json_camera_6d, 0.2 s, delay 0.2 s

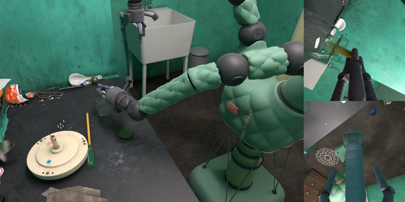R -75 -297 1038, 0 80 60, -41 -55 73, 102. L -222 -55 932, -70 -37 61, -64 -5 -77, 13. Camera 1452, 0 -80 -60
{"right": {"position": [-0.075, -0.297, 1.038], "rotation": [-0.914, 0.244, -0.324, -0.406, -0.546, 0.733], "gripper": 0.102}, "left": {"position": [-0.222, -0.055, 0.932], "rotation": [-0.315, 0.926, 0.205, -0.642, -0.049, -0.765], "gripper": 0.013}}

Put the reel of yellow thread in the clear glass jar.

{"right": {"position": [-0.075, -0.297, 1.038], "rotation": [-0.914, 0.243, -0.324, -0.405, -0.546, 0.733], "gripper": 0.102}, "left": {"position": [-0.222, -0.045, 0.938], "rotation": [-0.315, 0.927, 0.204, -0.642, -0.049, -0.765], "gripper": 0.000}}
